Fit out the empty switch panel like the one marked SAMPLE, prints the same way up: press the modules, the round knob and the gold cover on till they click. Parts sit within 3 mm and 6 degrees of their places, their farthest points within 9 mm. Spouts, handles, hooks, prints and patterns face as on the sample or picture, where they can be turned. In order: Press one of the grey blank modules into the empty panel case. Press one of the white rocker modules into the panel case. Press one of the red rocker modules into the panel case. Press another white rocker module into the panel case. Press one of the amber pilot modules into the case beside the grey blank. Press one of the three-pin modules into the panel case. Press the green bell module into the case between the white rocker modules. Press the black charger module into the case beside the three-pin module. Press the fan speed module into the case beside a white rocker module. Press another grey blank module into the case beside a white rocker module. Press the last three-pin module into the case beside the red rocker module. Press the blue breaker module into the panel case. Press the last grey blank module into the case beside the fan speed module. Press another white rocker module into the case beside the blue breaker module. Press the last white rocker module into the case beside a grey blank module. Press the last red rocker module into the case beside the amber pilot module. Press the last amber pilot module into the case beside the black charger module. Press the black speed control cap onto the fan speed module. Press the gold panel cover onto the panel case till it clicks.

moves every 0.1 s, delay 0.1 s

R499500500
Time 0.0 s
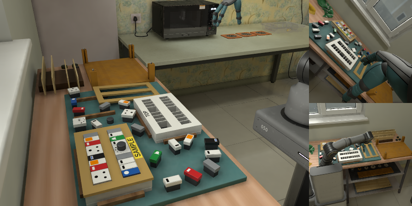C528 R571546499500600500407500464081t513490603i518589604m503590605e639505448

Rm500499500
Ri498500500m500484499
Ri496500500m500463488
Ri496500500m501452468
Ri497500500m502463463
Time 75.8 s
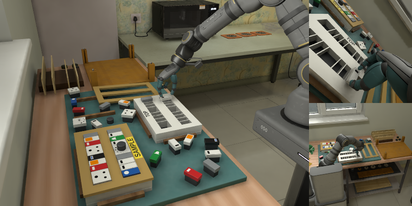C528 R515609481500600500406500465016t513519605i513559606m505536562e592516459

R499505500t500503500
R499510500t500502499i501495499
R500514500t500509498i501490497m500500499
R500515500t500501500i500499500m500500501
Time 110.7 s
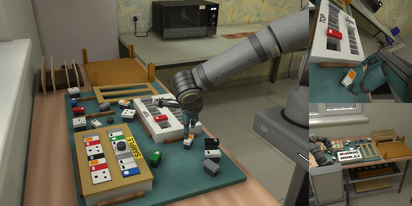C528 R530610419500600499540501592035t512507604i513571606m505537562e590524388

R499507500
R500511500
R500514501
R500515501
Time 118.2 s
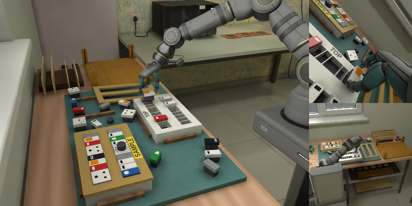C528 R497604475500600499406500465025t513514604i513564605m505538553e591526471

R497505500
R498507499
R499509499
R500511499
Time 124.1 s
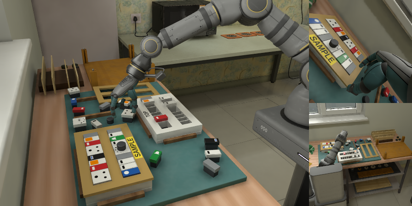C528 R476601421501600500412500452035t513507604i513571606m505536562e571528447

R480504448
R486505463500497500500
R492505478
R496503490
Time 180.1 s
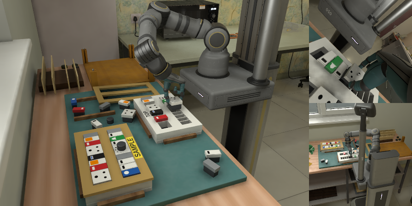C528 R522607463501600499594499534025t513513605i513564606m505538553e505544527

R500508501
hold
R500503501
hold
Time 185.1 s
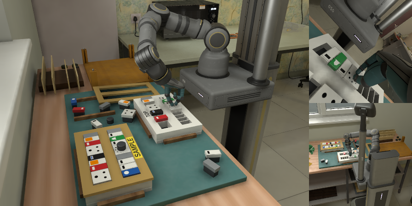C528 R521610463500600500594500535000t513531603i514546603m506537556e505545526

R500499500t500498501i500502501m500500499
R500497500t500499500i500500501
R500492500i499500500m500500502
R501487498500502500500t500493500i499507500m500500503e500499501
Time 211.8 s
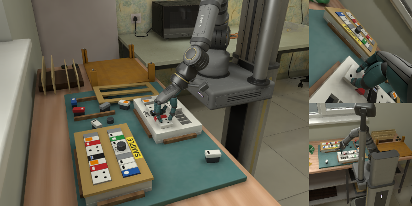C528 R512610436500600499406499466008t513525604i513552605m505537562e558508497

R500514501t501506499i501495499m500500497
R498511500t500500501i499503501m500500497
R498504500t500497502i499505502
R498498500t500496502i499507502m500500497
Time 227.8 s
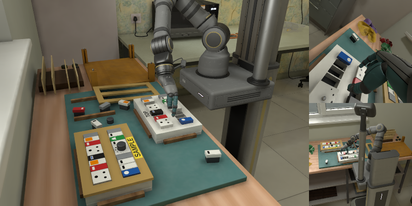C528 R512607448500600498511498401033t512508604i513570605m506537561e521521542

R438500531501521500500
R438500531500521500500
R439500531500521500500
R439500531500521500500
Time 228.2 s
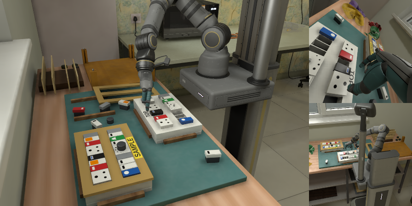C528 R493607457500600499488499401034t512507604i513571605m506537562e522522546

R439500531501522500500
R439500531501522500500
R440501530501521500500
R442502529501520501500
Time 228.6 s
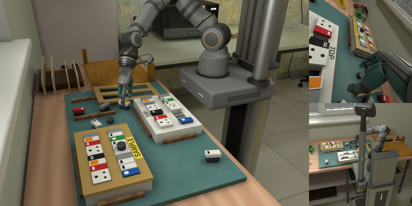C528 R473607467501600500465500406034t512507604i513571605m506537562e521523547

R450505525501517501500
R461508520501514501500
R476508513500509500500
R487507507500506500500
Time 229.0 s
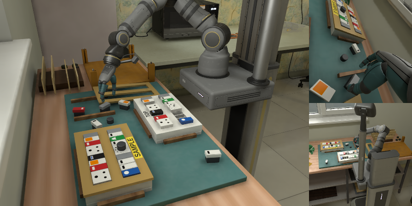C528 R457609474500600500448500415034t512507604i513571605m506537562e519526545

R495505503
hold
hold
hold
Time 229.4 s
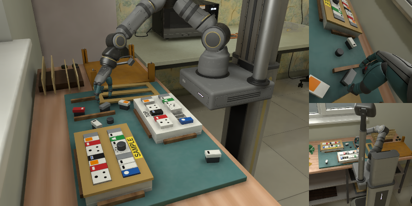C528 R455610475501600500445500417034t512507604i513571605m506537562e518526545

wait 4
R500500499
hold
hold
R500499500
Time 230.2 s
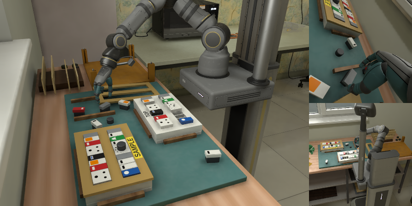C528 R455610475500600500445500417034t512507604i513571605m506537562e518526545

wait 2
R500501500
R500504500
R500508500
R500511500
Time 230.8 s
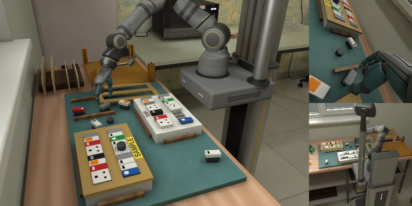C528 R455611475500600500445500417034t512507604i513571605m506537562e518526544

R500513501
R500514501
R500513501
R500510500500500501500
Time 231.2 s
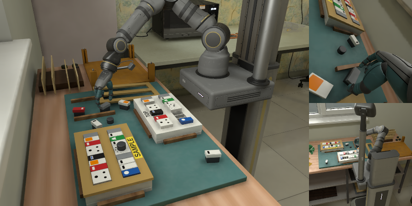C528 R455615475501600500445500417034t512507604i513571605m506537562e516528544

R499506500
hold
R500501500
hold
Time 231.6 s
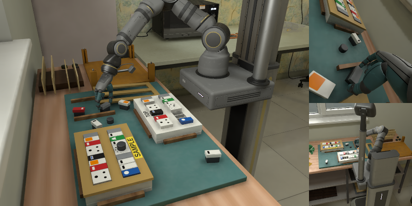C528 R455617475500600500445500417034t512507604i513571605m506537562e516528544

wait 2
Rt500506500i500494500
hold
Rt500506500
Rt500504500i500495500
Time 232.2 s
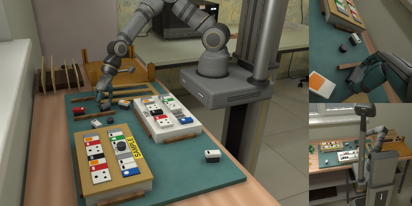C528 R455617475500600500445500417027t512512604i513566605m506537562e516528543

Rt500500501i500499500
Rt500505500i500494500m500500499
Rt501511499i501489499m500500497
Rt501516497i501486497
R500497500m500500497
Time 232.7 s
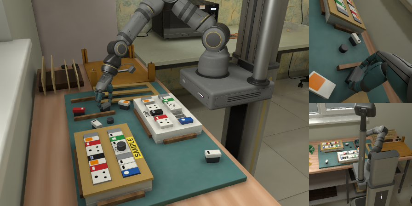C528 R455617475500600500445500417025t513513605i513564605m506537560e516528543

R500492500t501517497i502484497m500500497
R500484500500501500500t501516497
R500475501500503500500m500500497
R502468500500508500500
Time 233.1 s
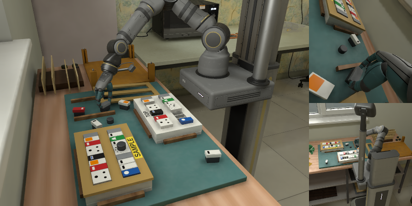C528 R455614475500600500444500417024t513514604i513564605m506537557e517526544

R506464498500514500500
R515466495500520499500i501484497m500500498
R527470491500522499500
R540478488500523499500
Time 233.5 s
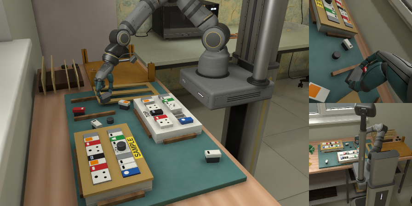C528 R459603474500600500430500429024t513514604i513564605m506537554e527515537

R552486484500522500500m500501498
R561492481500520500500
R566495480500518500500
R569496479499516500500
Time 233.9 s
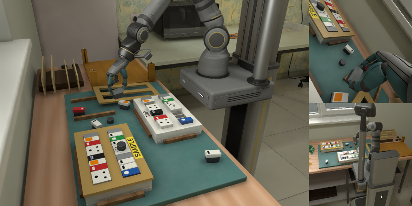C528 R474600469500600501417501444025t513514604i513564605m506538553e547504522

R570497478499513500500
R570498477499512500500
R570499478499510500500
R570500478499509500500
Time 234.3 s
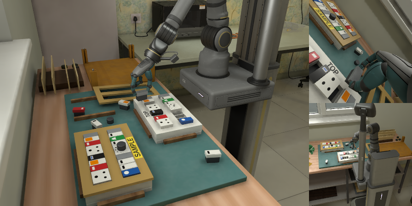C528 R497599463500600500410500457025t513514604i513564605m506538552e561501521

R569502479499507500500
R560504481500506500500
R546507486
R529510491500503499500
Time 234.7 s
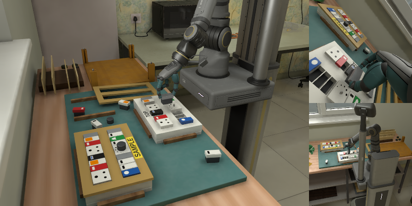C528 R518599457499600500407499464025t513514604i513564605m506538552e566500522

R515513495
R506511498
hold
R499503500
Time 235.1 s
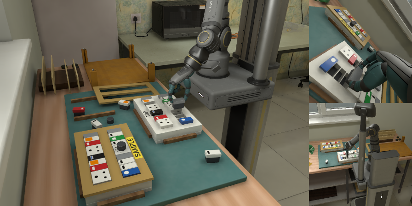C528 R524603455500600500406500466025t513514604i513564605m506538552e565501519

R499501501
hold
hold
hold
hold
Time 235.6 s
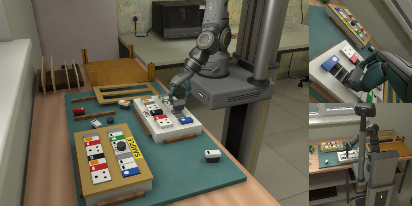C528 R524603455500600500406500466025t513514604i513564605m506538552e564501519

R498499501
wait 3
R498502500501499501500
R498504500
R498507500
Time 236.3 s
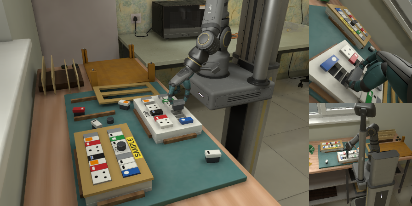C528 R524604455500600500406500466025t513514604i513564605m506538552e564501519

R499510501501499500500
R499511501
R500512501
R500510500
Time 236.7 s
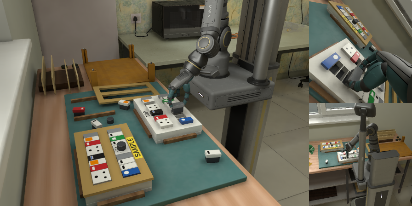C528 R523607455499600501406500465025t513514604i513564605m506538552e562501516

R499509500
hold
hold
R499501501
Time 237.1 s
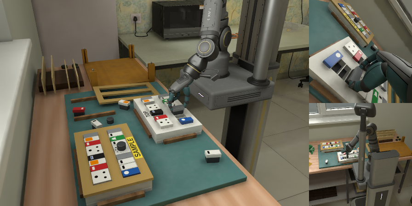C528 R524609455499600501406500465025t513514604i513564605m506538552e560502514

hold
hold
hold
R499502501t502525494i503476494m500500501
R499504501t503535488i505467487
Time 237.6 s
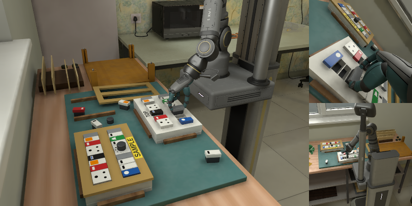C528 R524609455499600501406500465025t513514604i513564605m506538553e560502514

R499507501
R499509501t503536487i505466487
R499511501m500500499
R499512500
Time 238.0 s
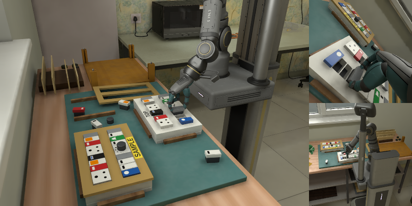C528 R524611455499600501406500465024t513514604i512563605m506538553e559502513

R499512500e488504491
R499513501
R498513501500500500500
R499513501
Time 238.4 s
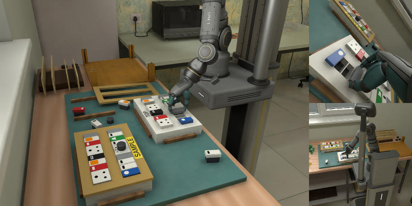C528 R524613455499600501406499465024t512514604i513563605m506538552e557503511

hold
R499508501
R499504501
R499500501
R499499501
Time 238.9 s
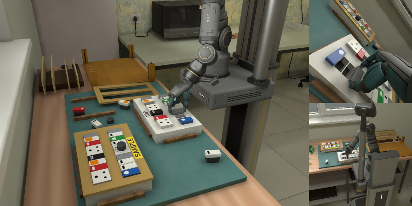C528 R524613455499600501406499465024t512514604i513563605m506538552e556503511

hold
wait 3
Rt502519496i502482496
Rt500499500i500499500
Ri500501500
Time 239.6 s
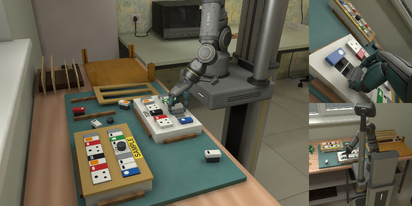C528 R523613455499600501406500465025t512513604i513564605m506538552e557503512

Rt500499500i500501500
Rt500499500i500501500
Rt500498500i500502500
Rt500493500i500508500m500499504
R499499500t501494500m500498506
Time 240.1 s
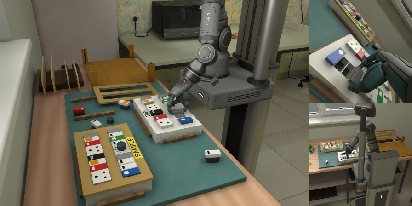C528 R523613455499600501406500465031t512509604i513568605m506538553e557503512

Rt501497500i500504500m500498506
Rm500500505
Rt500501500i500499500m500501504
Rt500501500
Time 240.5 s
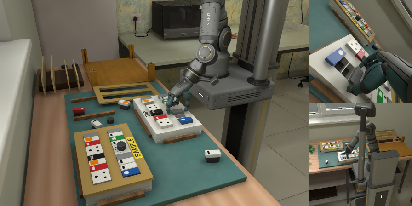C528 R523613455499600501406500465035t513506604i513572605m506536560e557503512

Rm500500502
hold
R500497501
R500493501
R499486501500501500500
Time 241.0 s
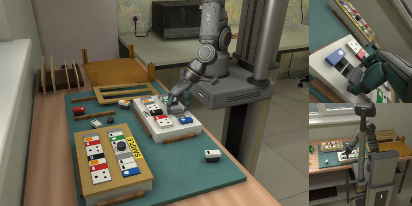C528 R523612455499600501406500465035t513507604i513572605m506536562e557503512

R497479500500502500500
R488478499500507500500
R474481496500513500500
R461488495500519500500
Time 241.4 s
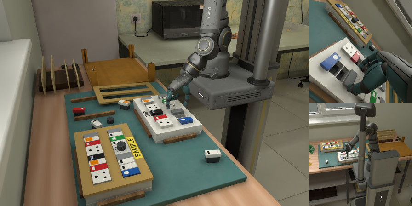C528 R521606455499600501404499470035t513507604i513572605m506536562e560502515

R452494493500523500500
R449498493500525500500
R448499492500525500500
R448499492499525500500
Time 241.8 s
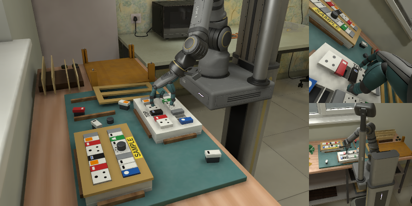C528 R505605452500600502400500496035t513507604i513571605m506536562e552505509

R448499492499525500500
R447500493499525500500
R448500492500525501500
R448500492500525501500
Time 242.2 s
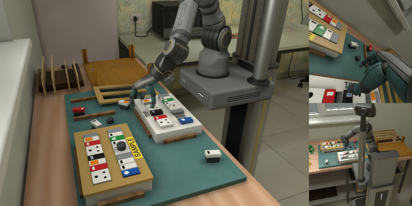C528 R489605449501600501403500524035t513507604i513571605m506536562e542511502

R448500492500525501500
R448500492499525501500
R448500492499525501500
R448501492499525501500
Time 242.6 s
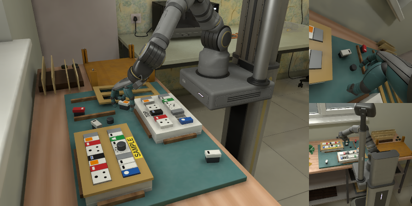C528 R472605446500600501413500550035t513507604i513571605m506536562e532521494

R449503492499525500500
R455507493499523500500
R464511494499519501500
R475513497500514501500
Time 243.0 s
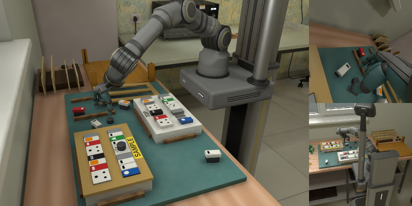C528 R458607443501600500429500571035t513507604i513571605m506536562e524539486

R485511499500510501500
R493508500500506501500
hold
hold
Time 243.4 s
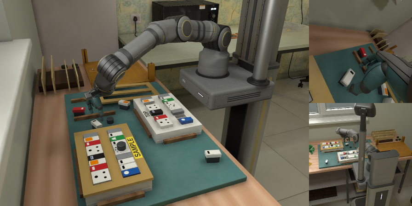C528 R454610442500600501436500577035t513507604i513571605m506536562e523549483

hold
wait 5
R500501500499500500500
R499503499
R499507499
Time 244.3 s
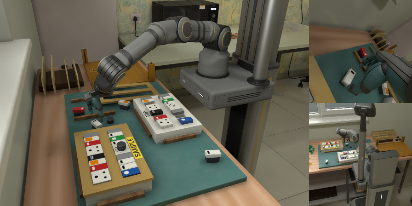C528 R454610442500600500436500577035t513507604i513571605m506536562e523549483

R499510500
R500513501
R500514501
R500513501
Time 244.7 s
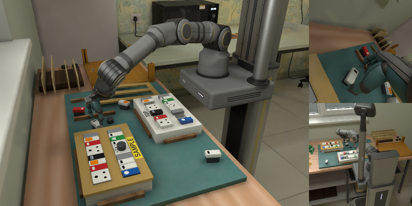C528 R454614442500600500436500577035t513507604i513571605m506536562e522551482

R500510501
R500506501
R500503501
hold
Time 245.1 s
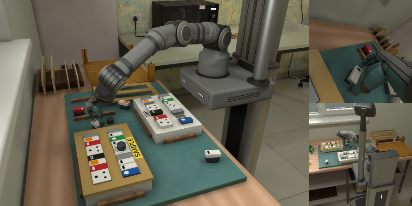C528 R454617442500600500436500577035t513507604i513571605m506536562e522552482

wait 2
Rt500505500i500495500
hold
Rt500505500i500495500
Rt500504500i500495500
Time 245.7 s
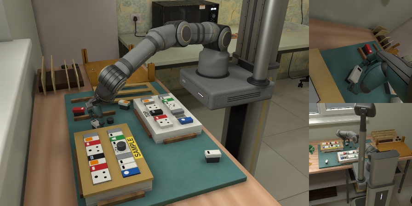C528 R454617442500600500436500577029t513510604i513568605m506536562e522552482

Rt500504500i500495500
Rt500500501i499500500
Rt500505500i500495499
Rt501511498i501490498m500500498
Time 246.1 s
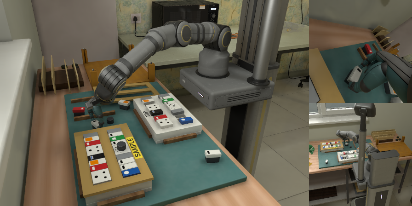C528 R454617442500600500436500577027t513512605i513566606m506536562e522552482

Rt501516497i502485497m500500497
hold
R500497501t500516497i501485497m500500497
R500493501500499500500m500500497
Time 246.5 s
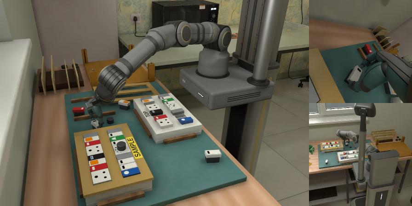C528 R454617442500600500436500577024t513514604i513564605m506536559e522552482

R500486501500496500500
R502477500500492500500m500500497
R507469501500487500500e504459515
R516464501500483499500
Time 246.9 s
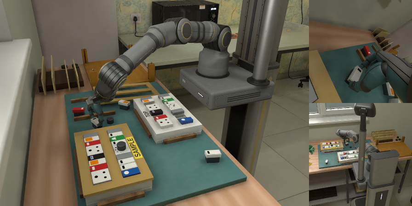C528 R454613442500600500432500573024t512514604i512564605m506537556e523545484

R527465502500480499500m500500498
R538472502500478500500
R547481502500477500500
R553490503500477500500m500501499
